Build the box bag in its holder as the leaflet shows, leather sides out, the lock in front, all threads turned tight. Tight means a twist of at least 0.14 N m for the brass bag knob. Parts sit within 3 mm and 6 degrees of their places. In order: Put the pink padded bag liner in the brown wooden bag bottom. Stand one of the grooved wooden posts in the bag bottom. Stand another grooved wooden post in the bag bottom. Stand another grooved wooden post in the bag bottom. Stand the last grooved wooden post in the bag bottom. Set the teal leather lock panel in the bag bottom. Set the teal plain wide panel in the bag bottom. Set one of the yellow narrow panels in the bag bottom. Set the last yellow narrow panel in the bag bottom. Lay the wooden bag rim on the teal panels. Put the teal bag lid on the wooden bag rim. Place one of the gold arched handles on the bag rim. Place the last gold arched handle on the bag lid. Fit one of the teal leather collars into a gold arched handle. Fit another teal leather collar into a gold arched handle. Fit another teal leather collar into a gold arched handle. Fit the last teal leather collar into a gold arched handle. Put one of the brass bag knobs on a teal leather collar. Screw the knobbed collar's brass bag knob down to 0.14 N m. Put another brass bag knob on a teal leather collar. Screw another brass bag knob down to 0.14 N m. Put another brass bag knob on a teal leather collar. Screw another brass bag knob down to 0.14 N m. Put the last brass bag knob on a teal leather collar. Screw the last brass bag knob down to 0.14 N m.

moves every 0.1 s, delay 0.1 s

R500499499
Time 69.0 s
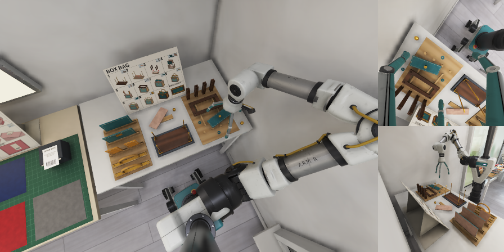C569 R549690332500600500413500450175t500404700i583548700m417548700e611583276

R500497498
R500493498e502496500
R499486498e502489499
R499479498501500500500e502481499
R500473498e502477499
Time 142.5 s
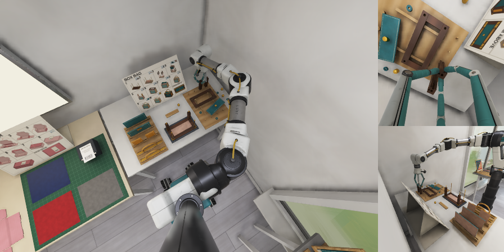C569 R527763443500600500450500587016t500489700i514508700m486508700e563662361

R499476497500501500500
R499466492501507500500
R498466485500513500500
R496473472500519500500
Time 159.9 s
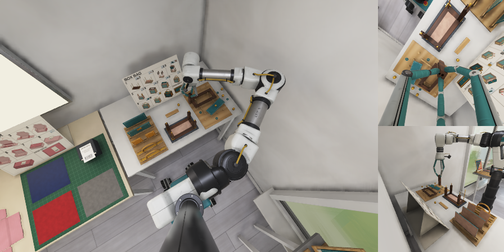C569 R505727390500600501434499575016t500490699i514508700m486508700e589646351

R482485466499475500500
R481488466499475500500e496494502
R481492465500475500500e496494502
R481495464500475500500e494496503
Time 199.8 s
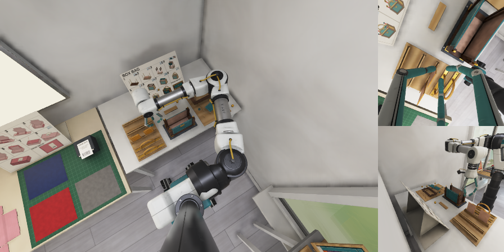C569 R446744350501600499550498413031t500478700i519511700m481511700e536661365

R466508481
R474507485501500501500
R485503490
hold
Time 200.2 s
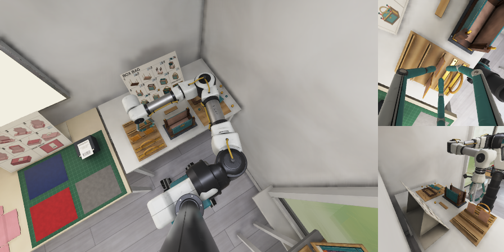C569 R435748344501600499550499413031t500478700i519511700m481511700e524664363

R498499497500500501500
hold
hold
R500507497502500501500
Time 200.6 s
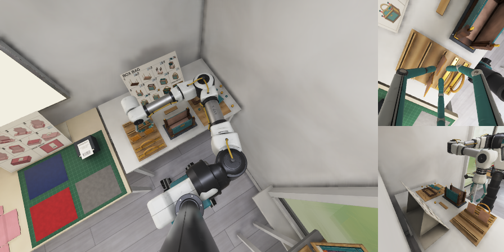C569 R434748344500600500550500413031t500478700i519511700m481511700e522664363

R501516496503499502500
R502524495504499502500
R501525496
R500522497502500501500
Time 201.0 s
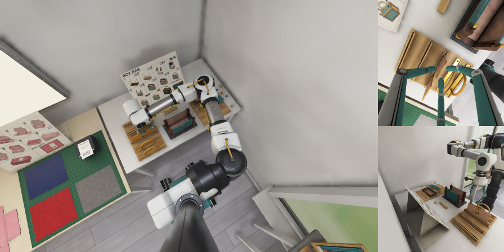C569 R434754343499600503550503414031t500478700i519511700m481511700e523667363

R499517498
hold
R500504499
hold
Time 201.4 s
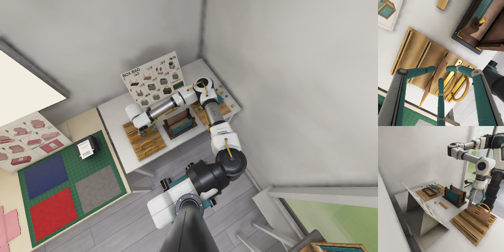C569 R434759343498600504550504414031t500478700i519511700m481511700e523671362

hold
hold
Rt500509500i490494499m510494500
Rt500508501i490494500m509495500
Rt500509500i491495499m509495499
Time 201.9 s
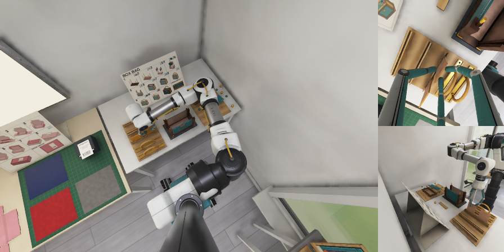C569 R434760343498600504550504414019t500484700i513508700m486508700e523671362

Rt500509500i496498500m504497500
Rt500507499
Rt500505499i499499500m501499500
Rt500506497i499497499m502498499
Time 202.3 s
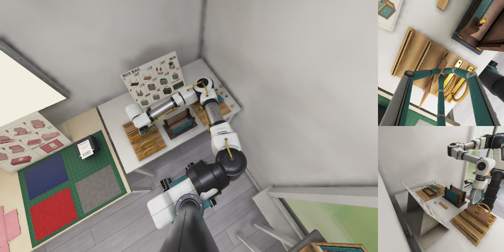C569 R434760343498600504550504414006t500491700i508506700m492506700e523671362

Rt500508497i498496499m503496499
Rt500509496i498495498m503495498
Rt500510497i498494498m504494498
Rt500510497i497493498m504493498
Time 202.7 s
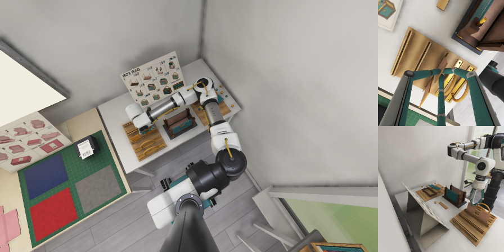C569 R434760343498600504550504414005t500493699i508506700m492506700e523671362

Rt500511497i497492498m504491498
hold
hold
R500488498
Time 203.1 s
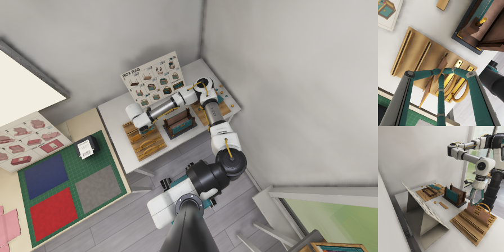C569 R434760343498600504550504414004t500493700i508505699m493505700e523671362

R500477498500501500500
R500467499500505500500
R501465499500510500500
R503467499499516500500e503482503
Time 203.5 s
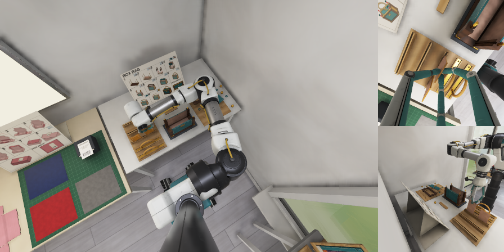C569 R434753343498600504548504412004t500493700i508505699m493505700e523668362

R505470500499520500500
R508474500499522499500
R511476501499523499500
R514479501499524499500
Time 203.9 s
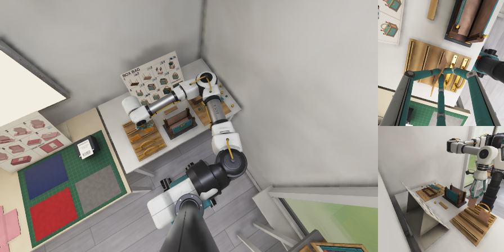C569 R436743343498600503527504404004t500493700i508505699m493505700e525662363

R517480502499524499500
R518481503500524499500
R519482503500523499500
R519483502499523500500
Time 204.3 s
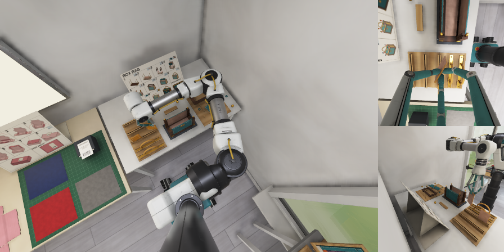C569 R442736344500600503500503400004t500493700i508505699m493505700e530660364

R519483502499523500500
R520483502499524500500
R519483503499524499500
R519482503500524500500
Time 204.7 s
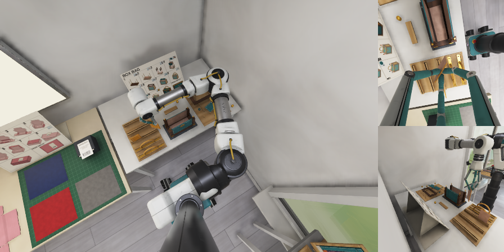C569 R448731346500600502473502404004t500493700i508505699m493505700e536658365

R519483502499523500500
R519482502500523500500
R519483502499523500500e523490500
R519483502499524499500
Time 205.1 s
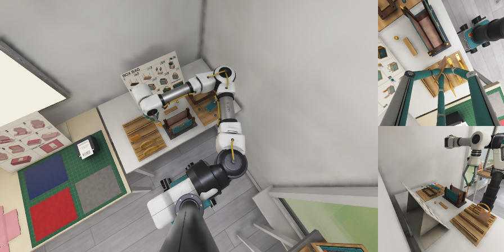C569 R455726347500600501448501415004t500493700i508505699m493505700e543655365

R519483502499524500500
R520485503499524500500
R521490503500523500500
R522497503500522500500
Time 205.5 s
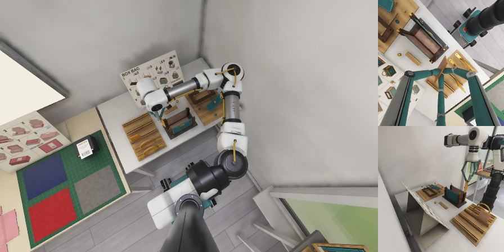C569 R461718348500600500427500432004t500493700i508505699m493505700e550650365

R520503502500520500500
R514504501500514500500
hold
R501500499500503500500
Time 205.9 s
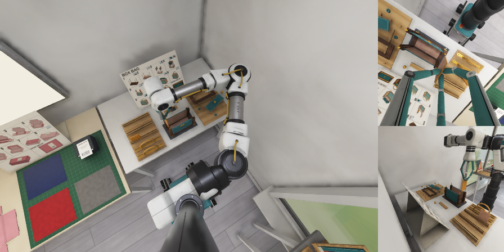C569 R467719349500600500414500449004t500493700i508505699m493505700e557650364

hold
hold
hold
R499500498501500499500
R498501499502501499500
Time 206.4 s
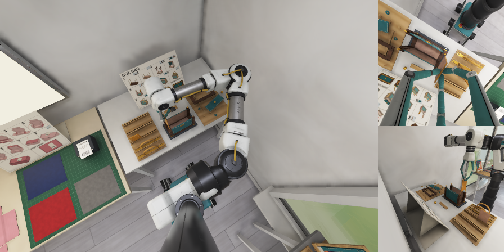C569 R467719349500600500413500450004t500493700i508505699m493505700e557650363

R498503499503501499500
R498504499
R499506499
R500507498
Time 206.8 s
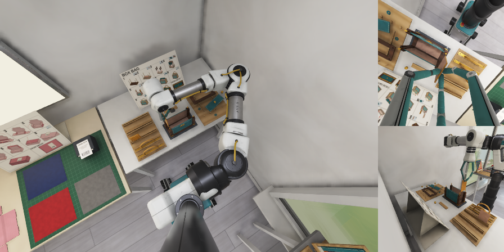C569 R467721349501600502413502451004t500493700i508505699m493505700e556650364

R500507498
R500507498
R499506499
R499506499
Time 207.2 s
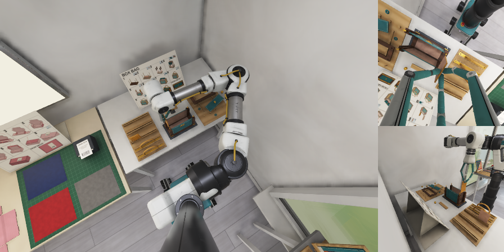C569 R467723349501600502413502451004t500493700i508505699m493505700e556652364

R499506499
R500506498
R500506498
R500506498
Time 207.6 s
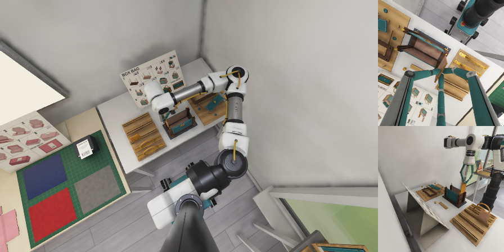C569 R467726349501600502413502451004t500493700i508505699m493505700e556653364

R500507499
R499507499
R499506499
R499504499
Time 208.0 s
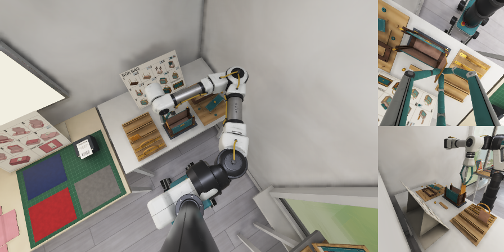C569 R467728349501600502413502451004t500493700i508505699m493505700e556655364

hold
R500500498
hold
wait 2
R500509498
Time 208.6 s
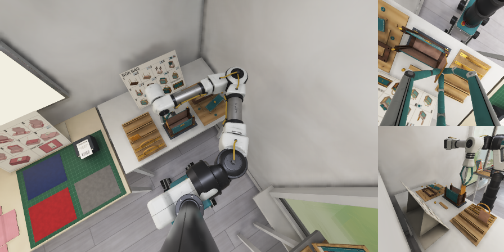C569 R467729349501600502413502451004t500493700i508505699m493505700e556655364

R500519498500501500500
R500529498
R499532499
R500534499
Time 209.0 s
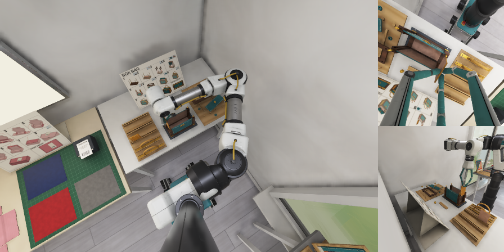C569 R467734349501600502412502452004t500493700i508505699m493505700e556658364

R500534498501500500500e501516498
R500534498e501515498
R500533498
R499530498
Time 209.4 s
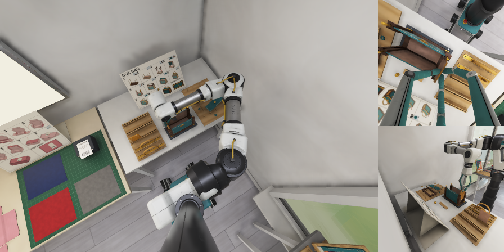C569 R467746349501600503412502452004t500493700i508505699m493505700e556664363

R499523499
R500514499
R500506499
hold
